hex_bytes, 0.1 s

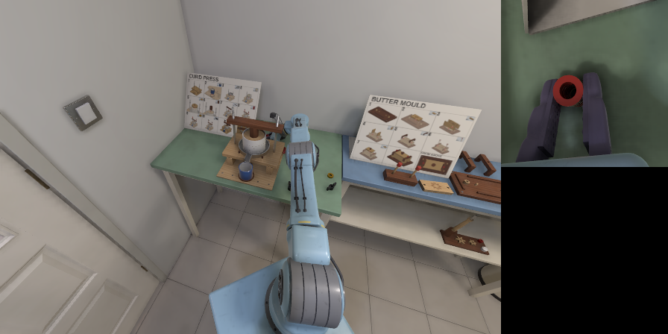R 94 657 872, -75 59 28, 35 0 94, 19. Base. Head -23 46. Camera 677, 0 72 70, 100 0 0

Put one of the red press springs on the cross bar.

8338007DA800800800FEE800800800800800
